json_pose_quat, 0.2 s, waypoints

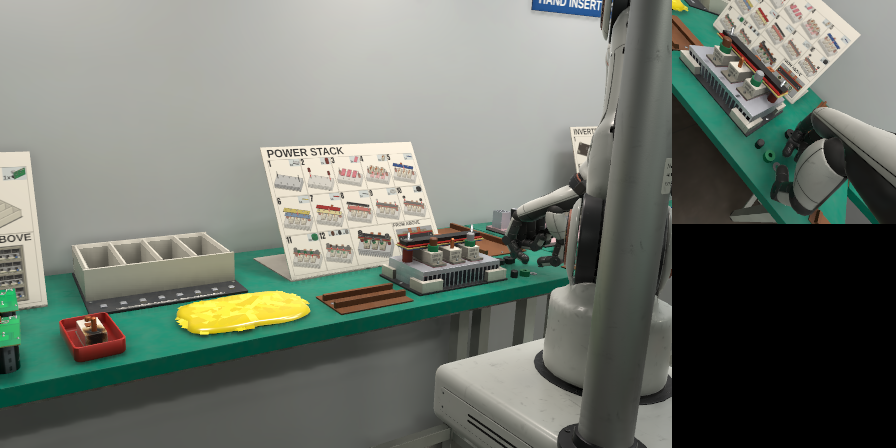R 497 -347 19, 1 1 -100, 95 30 1, 6, tips 24 47 155, 25 87 157, 9 62 105, -14 57 94, -30 55 85. Base. Camera -399 670 398, 85 -48 -22, -49 -87 2
{"arm": {"position": [0.497, -0.347, 0.019], "rotation": [0.001, 0.591, 0.807, 0.007], "gripper": 0.006, "thumb": [0.024, 0.047, 0.155], "index": [0.025, 0.087, 0.157], "middle": [0.009, 0.062, 0.105], "ring": [-0.014, 0.057, 0.094], "little": [-0.030, 0.055, 0.085]}, "base": [0.000, 0.000, 0.000]}

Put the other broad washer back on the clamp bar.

{"arm": {"position": [0.497, -0.347, 0.009], "rotation": [0.002, 0.564, 0.826, 0.008], "index": [0.025, 0.086, 0.157], "middle": [0.009, 0.061, 0.104], "little": [-0.030, 0.055, 0.084]}}
